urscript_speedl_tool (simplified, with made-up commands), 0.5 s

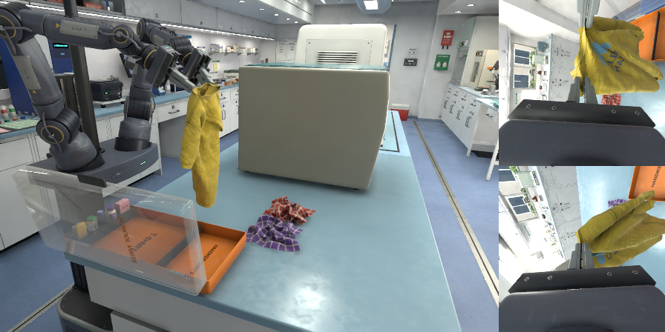R -171 97 924, 82 55 -16, -51 83 22, 2. L -128 99 1032, 54 50 -68, -51 83 21, 7. Base. Camera 579, 1 34 94, 100 -2 0

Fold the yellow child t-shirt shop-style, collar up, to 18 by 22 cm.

right: speedl(in_tool([-0.143, -0.019, 0.097, 0.04, 0.00, -0.01]), a=5)
right: rq_move(250)
left: speedl(in_tool([-0.172, -0.021, 0.001, 0.04, -0.01, 0.03]), a=5)
left: rq_move(237)
set_base([0.000, 0.000, 0.000])
